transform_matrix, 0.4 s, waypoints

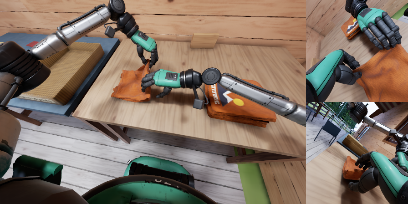R 421 88 877, 4 51 -86, 1 86 51, 54, tips 15 13 125, 21 81 126, 4 82 125, -12 82 122, -28 84 109. L 562 132 908, 1 0 -100, 6 100 0, 3, tips 15 -39 124, 21 -57 126, 4 -57 125, -13 -51 122, -28 -52 109. Base. Head 11 46. Camera 161 16 1218, 53 14 -84, 20 -98 -4
right matrix: -0.999 0.012 0.042 0.421 0.031 0.858 0.513 0.088 -0.030 0.514 -0.857 0.877; gripper: 0.054; thumb: 0.015 0.013 0.125; index: 0.021 0.081 0.126; middle: 0.004 0.082 0.125; ring: -0.012 0.082 0.122; little: -0.028 0.084 0.109
left matrix: -0.998 0.059 0.010 0.562 0.059 0.998 0.001 0.132 -0.010 0.002 -1.000 0.908; gripper: 0.003; thumb: 0.015 -0.039 0.124; index: 0.021 -0.057 0.126; middle: 0.004 -0.057 0.125; ring: -0.013 -0.051 0.122; little: -0.028 -0.052 0.109
base: 0.000 0.000 0.000
head: 0.200 0.801

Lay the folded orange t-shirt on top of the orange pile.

right matrix: -0.990 -0.121 0.079 0.424 -0.057 0.829 0.557 0.098 -0.133 0.546 -0.827 0.865; gripper: 0.043; thumb: 0.015 0.016 0.125; index: 0.021 0.080 0.126; middle: 0.004 0.080 0.125; ring: -0.012 0.078 0.122; little: -0.028 0.080 0.109
left gripper: 0.000; thumb: 0.019 -0.068 0.109; index: 0.020 -0.039 0.118; middle: 0.004 -0.048 0.121; ring: -0.012 -0.050 0.121; little: -0.028 -0.053 0.109
